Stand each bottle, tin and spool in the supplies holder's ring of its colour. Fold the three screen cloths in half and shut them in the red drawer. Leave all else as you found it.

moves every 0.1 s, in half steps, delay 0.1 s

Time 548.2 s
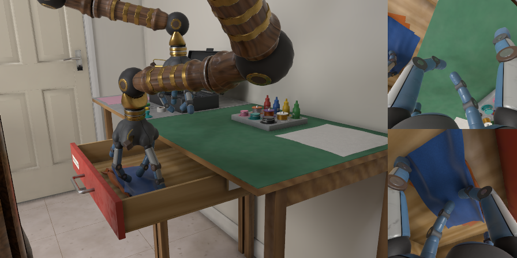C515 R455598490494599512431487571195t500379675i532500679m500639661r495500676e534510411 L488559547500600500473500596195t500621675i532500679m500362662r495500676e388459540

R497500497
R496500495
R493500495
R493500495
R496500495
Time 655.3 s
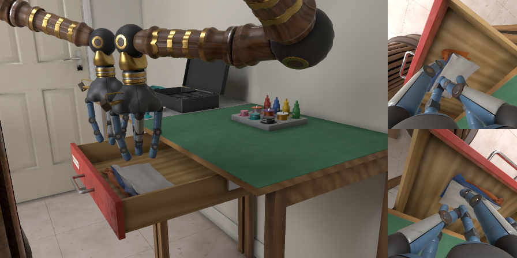C515 R463572464500600501473499596000t500524664i532506689m499537690r468504690e549502405 L432572511499600499473500596000t500476664i532495689m499462691r468497690e338460515

R544462456t500502499e543488467 L426484473491498515500e486442493
R551478448e547494456 L425494471490498516500t500498499e497432503
R555486444t500503497e548496448 L423496473491496518500t500499499e496442498
R555490444t500504496e548496445 L423496473491496518500t500498498
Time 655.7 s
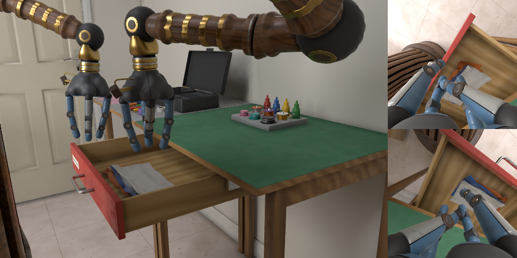C515 R473562453500600501473499596000t500526662i532506689m499535690r468504690e559499397 L414567506487599493471503596000t500474662i532495689m499465690r468497690e333447512

R554490443e545494445 L422498468490498516500t500496497
R552492444t500503498e544492440 L425500466490498516500t500498499e504452502
R552492444t500502498e543490439 L425502466493498516500t500498498e515448511
R555490447t500503497e540488439 L429502468493498516500e505468503
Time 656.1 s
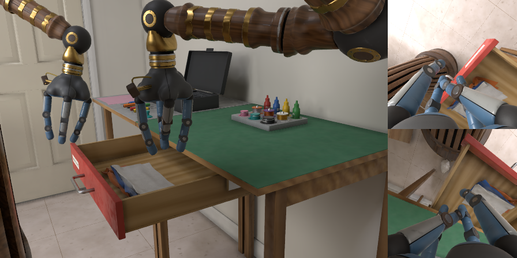C515 R485560441500600501473499596000t500527662i532506689m499535690r468504690e569498383 L396567499475596486468505595000t500474662i532495689m499465690r468497690e331437510

R551492448t500502498e537488438 L434504467491498515500t500498498
R543492454m500497499e531486446 L439502470495498509500t500497498
R535494461 L447502474t500498498
R526494471m500498499 L462502479t500496497e490484485
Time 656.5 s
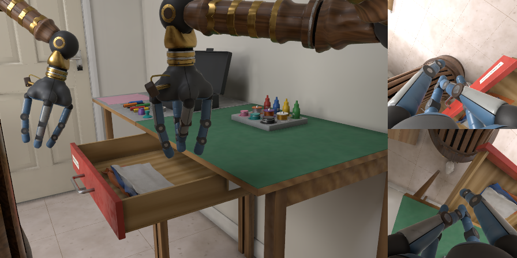C515 R494559432500600501473499596000t500526662i532506689m499535690r468504690e577495369 L383568493468593482466507594000t500474662i532495689m499465690r468497690e329432507

R516496482 L477500488t500499499e507480502
R509498492
Rt500502498m500501500 L499498498t500498498
Lt500496497
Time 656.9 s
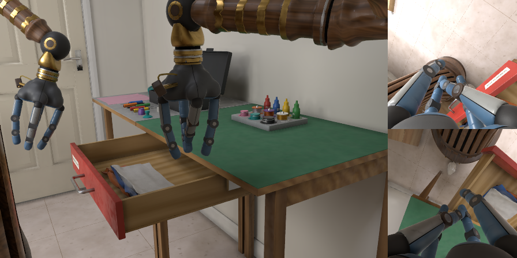C515 R498558428500600500473500596000t500527661i532506689m499535690r468504690e580494363 L378568491468593482466507594000t500474662i532495689m499465690r468497690e328428505

Rt500502498m500501501 Lt500497497m500502500
Rm500501501
Rm500498500 Lm500503499
Rm500495499 Lr495503501
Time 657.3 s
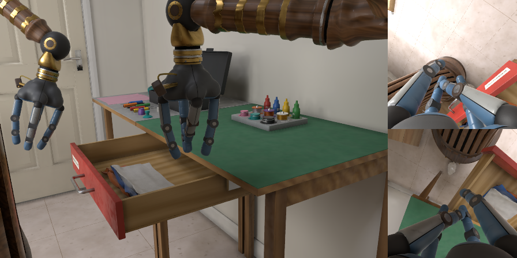C515 R498558428500600500473500596000t500528660i532506689m499538691r468504690e580494364 L377568491468593482466507594000t500473661i532495689m499464691r468497690e328428505

Lt500497497m500504499
Rm500495499 Lr495503501
Lr495501500
Lr495500500
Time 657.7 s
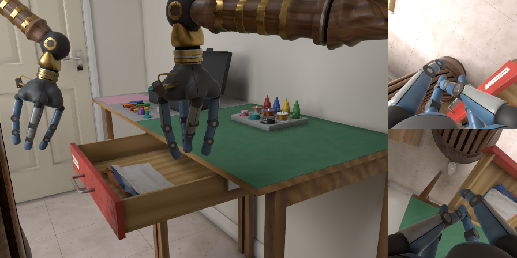C515 R498558428500600500473500596000t500528660i532506689m499537690r468504690e580494364 L378568491467593482466507594000t500473661i532495689m499465690r464500691e328428505

Rt500501499 Lr495500500
Lr495500500
Lr495500500
Lr495500500
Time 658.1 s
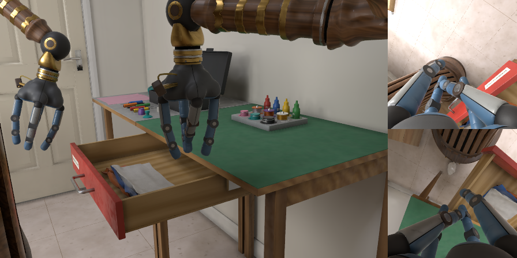C515 R498558428500600500473500596000t500527661i532506689m499536690r468504690e580494364 L377568491468593482466507594000t500473661i532495689m499465690r458500690e328428505

Lr495500500
Lr495500500
Lr495500500
Lr494500500
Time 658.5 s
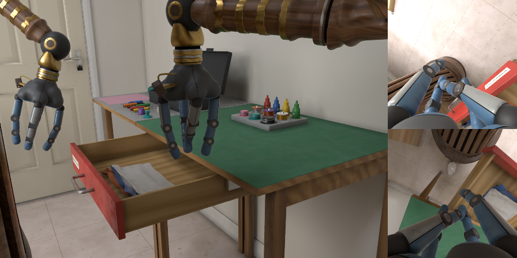C515 R498558428500600500473500596000t500527661i532506689m499536690r468504690e580494364 L377568491468593482466507594000t500473661i532495689m499465690r453500690e328428505

L500500497r493500500
L500502497r493500500
L501506494r492500500
L501512494r492500500
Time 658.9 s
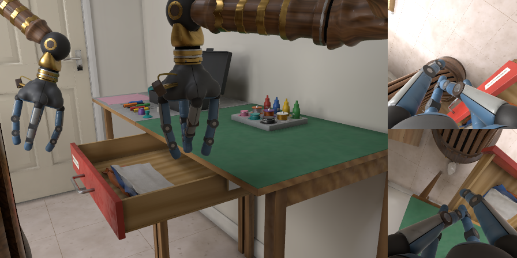C515 R498558428500600500473500596000t500527661i532506689m499536690r468504690e580494364 L378568491468593482466507594000t500473661i532495689m499465690r445500690e328429505

L502514496r492500500
Rt500501499 L503516495r492500499
L504518492r493500499
L502516493r492500499
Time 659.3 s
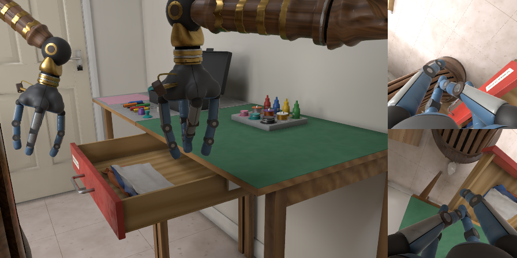C515 R498558428500600500473500596000t500527661i532506689m499536690r468504690e580494364 L378572490467593482466507594000t500473661i532495689m499465690r435500690e328432506

L502516493r490500499
Rt500501499 L502518493r490500499
L502518493r491500499e501528502
L503516495r491500498e496532495
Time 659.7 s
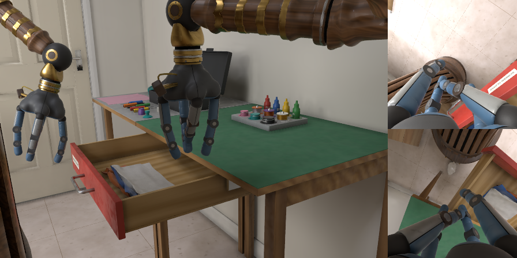C515 R498558428500600500473500596000t500527661i532506689m499536690r468504690e580494363 L378576489467593482466507594000t500473661i532495689m499465690r424500689e328437507

Rm500497499 L503516495r492500498e494532492
Rt500500499 L502514493r491500498e492526494
L502512493r490500498e495522494
Rt500501499m500498500 L500506497r490500498e496514495
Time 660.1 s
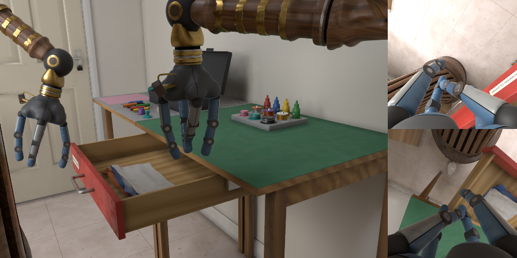C515 R498558428500600500473500596000t500527661i532506689m499535690r468504690e580494363 L379580488467593482466507594000t500473661i532495689m499465690r415500687e326443505

Rt500502499 L500504497r491500497e499510498
Lr492500497e501504502
Rm500497499 Lr492500497
Rt500501499 Lr491500497
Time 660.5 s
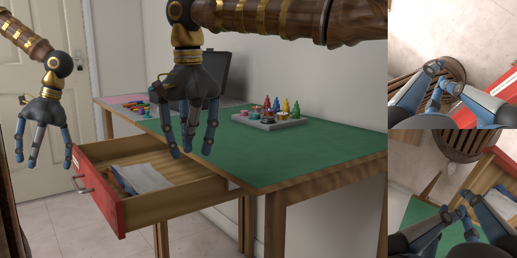C515 R498558428500600500473500596000t500527661i532506689m499536690r468504690e580494363 L379581488468593482466507594000t500473661i532495689m499465690r402500683e326445504

Lr491500497
Rm500498500 L502500499r492500497
L506500501
L511502504502500496500
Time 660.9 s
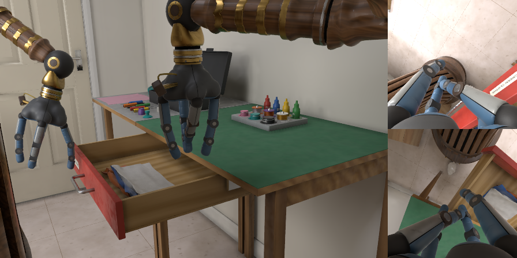C515 R498558428500600500473500596000t500527661i532506689m499536690r468504690e580494364 L380581488468593482466507594000t500473661i532495689m499465690r392500680e326445505

Rm500496499 L516506507505500493500
L522508511506500492500e503506503
L530510514507500489500r496501498e513498515
L535514518507500486500r492501496e513504513
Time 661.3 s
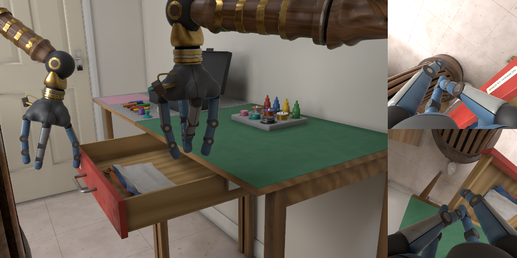C515 R498558428500600500473500596000t500527661i532506689m499535690r468504690e580494364 L384583490472595485467505594000t500473661i532495689m499465690r394500681e326446505

L542516520509500485500e500516500
L543516521509500485500r490501496e503516503
Rt500500499 L543516521509500485500r488500495e513506515
L546516522510500484500e514510514
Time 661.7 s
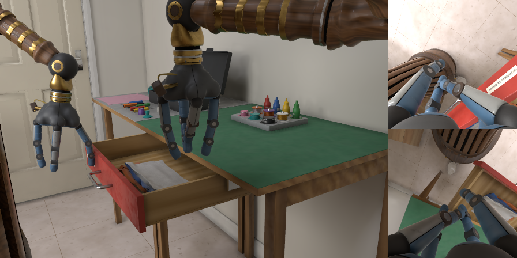C515 R498558428500600500473500596000t500527661i532506689m499535690r468504690e580494364 L391586494481598489467504594000t500473661i532495689m499465690r391501679e327448506

Rt500500501 L546516522510500484500r491498496
Rt500502499 L546516522510500484500r493497497
Rt500502499 L546516522510502484500r496497498
Rt500502498 L546518522510502484500r497497499e504524502
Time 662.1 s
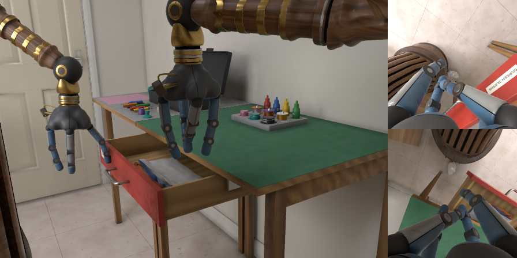C515 R498558428500600500473500596000t500527661i532506689m499535690r468504690e580494364 L403591500493600496467501594000t500473661i532495689m499465690r388499678e329452507

L546518524510500484500r499499500e516512516
Rt500502498m500498499 L547518523510500484500r499501500e512518511
Rt500501499 L549518522510500484500r498504500
Rm500499500 L549518525510500484500r495506499
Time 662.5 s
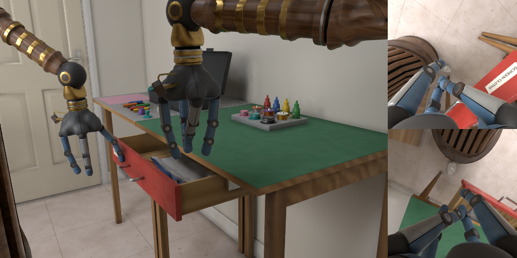C515 R498558428500600500473500596000t500527661i532506689m499535690r468504690e580494363 L414595506505600503468499595000t500473661i532495689m499465690r393498680e331457509

Rm500501500 L547518526510500484500r492506497
L547518526510500484500r491506496
Rm500498500 L547518526510500484500r494505497
Rt500501499m500495500 L546516524509498485500r495502497e515528506
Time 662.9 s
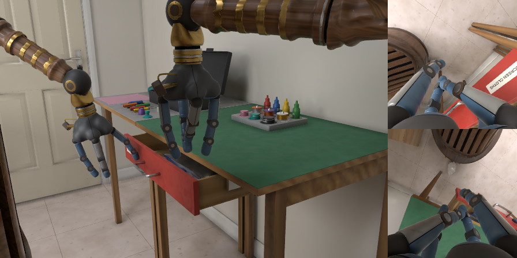C515 R498558428500600500473500596000t500528660i532506689m499536690r468504690e580494364 L424599511516598509468497595000t500473661i532495689m499465690r393502680e331465507

L542514523508498488500r496499497e519520513
Rm500495499 L538512518507498489500r494497497e510526502
Rt500501499m500497499 L533512515507498489500r491495496
L525508511506500492500r490493496
